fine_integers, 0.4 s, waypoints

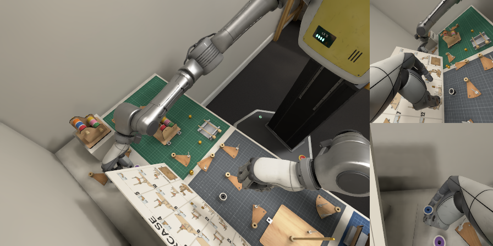R 874 -91 37, 6 58 -82, 100 -9 1, 10, tips 15 31 134, 17 67 135, 7 47 75, -11 44 66. L 569 160 173, 24 3 -97, -59 80 -12, 24, tips 14 -23 134, 16 -79 135, 7 -47 80, -11 -44 72. Base. Camera 773 181 737, -24 -43 -87, -84 55 -4
87447,-9082,3671,-19603,-17978,-6301,988,1532,3094,13419,1660,6678,13502,709,4725,7487,-1116,4431,6644,56890,15976,17294,-9217,27521,-633,2365,1402,-2287,13408,1606,-7868,13507,661,-4676,8000,-1093,-4358,7192,0,0,0

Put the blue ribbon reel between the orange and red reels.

87421,-9040,4240,-19419,-18066,-6242,0,1534,3513,13333,1690,6306,13395,703,4712,7354,-1113,4447,6606,56899,15882,17297,-9217,27517,-620,2431,1434,-2288,13412,1587,-7825,13501,619,-4725,7984,-1095,-4358,7182,38,59,-1
